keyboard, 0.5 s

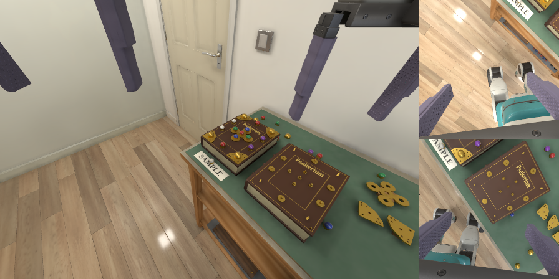R 215 143 230, 0 100 0, 100 0 -1, 128. L -159 69 183, 0 100 0, 100 0 0, 128. Base. Head 0 42. Camera 487, 0 67 74, 100 0 0

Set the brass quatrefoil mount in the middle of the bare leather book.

B 1 0 -2.6
